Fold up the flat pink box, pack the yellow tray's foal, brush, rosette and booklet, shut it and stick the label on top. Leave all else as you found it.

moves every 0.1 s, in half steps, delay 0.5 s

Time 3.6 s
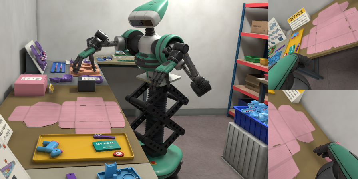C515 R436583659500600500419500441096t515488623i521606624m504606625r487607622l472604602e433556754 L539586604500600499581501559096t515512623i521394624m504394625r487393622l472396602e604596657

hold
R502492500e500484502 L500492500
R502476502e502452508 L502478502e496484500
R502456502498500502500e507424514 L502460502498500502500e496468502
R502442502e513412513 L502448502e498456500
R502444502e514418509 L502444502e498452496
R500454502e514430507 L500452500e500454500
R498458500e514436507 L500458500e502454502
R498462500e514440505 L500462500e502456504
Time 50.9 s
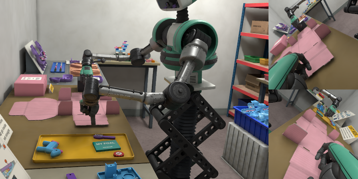C515 R440612669503599484518484403027t516517607i516577607m507543574r490540566l479539559e510568722 L463611535497599516518516403028t516482606i516423607m507456574r490460566l479461560e545575522

R532500404492498502500e503518484 L501502516508498502500
R532502404492498500500 L501502516508498502500
R532502406492498500500 L501504516508498502500
R532500406490500500500 L499504516508498502500
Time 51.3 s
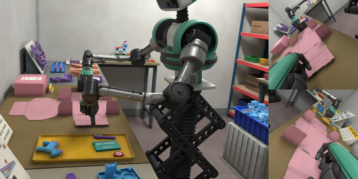C515 R442612664503599483518483403027t516517607i516577607m507543574r490540566l479539559e511569721 L463611536497598517518517403028t516482606i516423607m507456574r490460566l479461560e545576522

R534500406490500500500 L499502516508498502500
R532500406492498500500 L501502516508498502500
R532502406492498502500 L501504514508498504500
R532500406492498502500 L499504514510496504500
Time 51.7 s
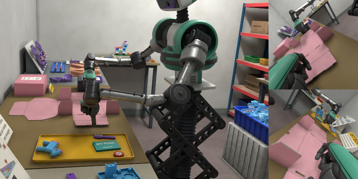C515 R448613644503598478520478404027t516517607i516577607m507543574r490540566l479539559e511573717 L463612540496597523519523405028t516482606i516423607m507456574r490460566l479461560e546578524

R532502406492498500500 L499504516510496502500
R532504406492500500500 L501504518508498502500
R528516411490500500500 L499512520510498502500
R524536419488500501500 L497526524512500503500
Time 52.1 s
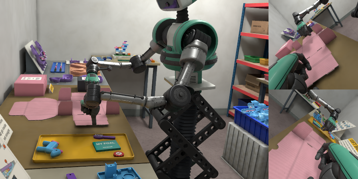C515 R455613624503596473521473406027t516517607i516577607m507543574r490540566l479539559e511578709 L462613543494596528520529406028t516482606i516423607m507456574r490460566l479461560e547579525

R517544443 L495534524512500503500
R509538474496500500500 L497526516
R502528496 L498516506
R500524502 L500512504
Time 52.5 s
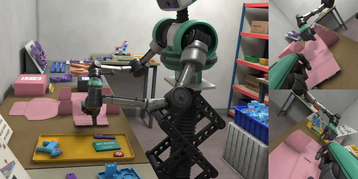C515 R461613604502595467522468408027t516517607i516577607m507543574r490540566l479539559e510583699 L462614547492593535522535409028t516482606i516423607m507456574r490460566l479461560e548581527

R500526502 L498510510
L495508520
L491506522
Rt501499500 L493504514
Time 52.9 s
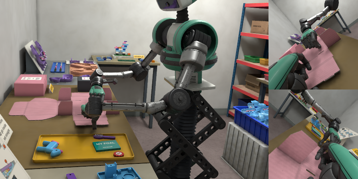C515 R465620591502593463522463410027t516517607i516577607m507543574r490540566l479539559e512586691 L461619551490591541521542412028t516482606i516423607m507456574r490460566l479461560e548584530

L496504506
hold
Rt501499500
L496496506
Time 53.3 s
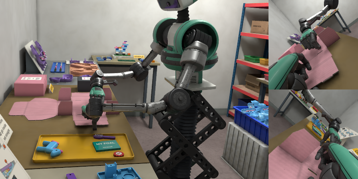C515 R465622591501593463522464409027t515518606i516577607m507543574r490540566l479539559e512586691 L461621554490591541521542412028t516483607i516423607m507456574r490460566l479461560e547584532

L494480508t499499499
L493466514
Rt502499500 L493460520504500500500
L491460526506500500500
R502522502 L490464533506500502500
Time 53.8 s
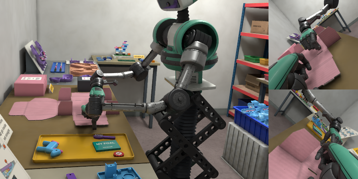C515 R465622591501593464523465409027t515518606i516577607m507543574r490540566l479539559e512586691 L461621555490591540521542412029t516483607i516423607m507456574r490460566l479461560e547584532

Rt502499500 L480462541
L464454550
Rt502500500 L458450552498500498500
L464452544494500496500t500499500
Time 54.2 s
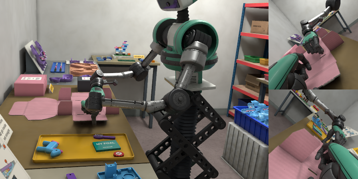C515 R465622591501593464522465409027t516517606i516577607m507543574r490540566l479539559e512586691 L460615557490591541521542412029t516483607i516423607m507456574r490460566l479461560e547584532

L470458539492500498500
Rt502501500 L472458535492500498500
L479468529494500498500
L489484515t500500499
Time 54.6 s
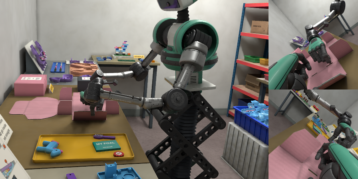C515 R465622591500593464523465409028t516516607i516577607m507543574r490540566l479539559e512586691 L457606564489590543521544413028t516482606i516423607m507456574r490460566l479461560e544584533

hold
hold
Lt499500500
Rt502501499
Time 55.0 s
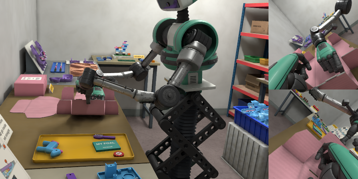C515 R465622591501593464523465409028t516516607i516577607m507543574r490540566l479539559e512586691 L451598572490592539522540411028t516482606i516423607m507456574r490460566l479461560e537581535

Lt499501500
L494504498
hold
hold
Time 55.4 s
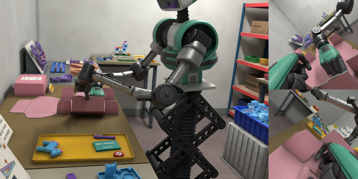C515 R465622591501593464523465409028t516517607i516577607m507543574r490540566l479539559e512586691 L449595575491593537522538410028t517482606i516423607m507456574r490460566l479461560e535581536

Rt502499500
hold
R502522500494502496500 L496502502500502500500
R498522502494510496500 L483506517500510500500
R494522502496516496500 L473514527500518500500
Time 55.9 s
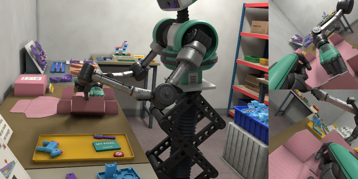C515 R464622591501593464523465409027t516518606i516577607m507543574r490540566l479539559e512586691 L449595574491593537522538410028t516483607i516423607m507456574r490460566l479461560e535580536

R496526500508514498500 L478526503496516498500
R500528498522506501500 L490536464492506498500
R502530498528500503500 L498546452490500498500t500499499
R502528498530500503500 L502550462490500498500
R502528500534500502500t502497501 L501550480490500498500t500499500
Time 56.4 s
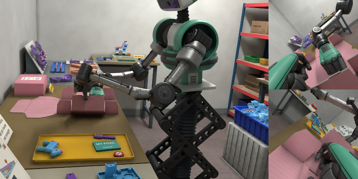C515 R464622591499593464520465409027t516518606i516577607m507543574r490540566l479539559e512586691 L448595575492593537519538410029t516483607i516423607m507456574r490460566l479461560e533580537

R502528502534500502500 L498542496490500498500
R502526504522500501500i500499502 L495520520490500498500
R502524506510502500500t501498501 L494500540490500498500
Rt500498500 L491496555490500498500
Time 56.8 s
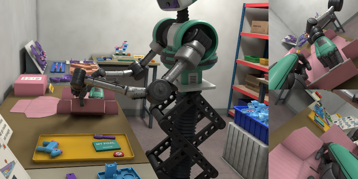C515 R463624591495598481515482403026t516519606i516577607m507543574r490540566l479539559e510585690 L446603570495595532514533406028t516482606i516423607m507456574r490460566l479461560e529577537

R500522508500500498500i499501503 L491502555492500500500
R500518508488498497500t500499500i499501504 L492508542496500500500t500500499
R500514508474500493500i499502504 L495510528
R500508510464500494500 L495514518
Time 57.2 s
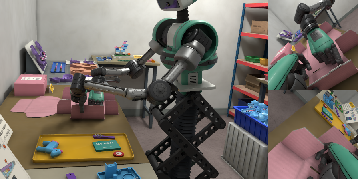C515 R463625591492600499515500401027t517517606i516576605m507543574r490540566l479539559e505582685 L446610571496597526514526404028t516482607i516423607m506456574r490460566l479461560e529577537

R500500508464500494500t500498500 L497518516
R498488508474500495500 L497524514
R495474512486500497500t501497501i500505499 L499526512500500500500
R480460543i500505499 L501526512500498506500
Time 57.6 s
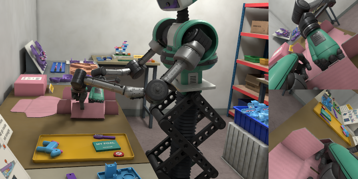C515 R463624591494600493515494401027t517517606i516575608m507543574r490540566l479539559e506582686 L444610580497598521514521403028t516483606i516423607m507456574r490460566l479461560e528578541

R470454578t500501500i500504499 L503530514499496514500
R461464598496500498500i500500499 L501538518497494524500
R459472602i500498499 L499540522495494532500
R461478604496500498500 L501534516497494526500
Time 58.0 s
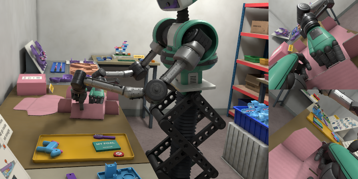C515 R464622592497596474514475404027t517517607i516575610m507543574r490540566l479539559e511585692 L443612582496598521514521403028t515482606i516423607m506456574r490460566l479461560e527578542

R467480598496498498500e504476552 L500522508499496516500t500501500
R479488561
R491496522
R498502502500500500500
